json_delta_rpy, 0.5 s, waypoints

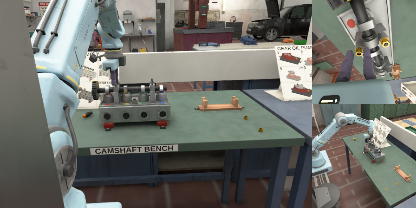R 674 -51 181, 0 0 -100, 99 -16 0, 23. Base. Camera -208 -170 395, 94 -4 -34, -5 -100 -2

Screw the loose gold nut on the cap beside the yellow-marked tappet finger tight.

{"arm": {"position": {"x": -3.4, "y": 8.5, "z": -0.1}, "rotation": {"roll": 0.3, "pitch": 0.3, "yaw": 56.8}}, "base": {"forward": 0.0, "left": 0.1, "turn_left": 0.0}}
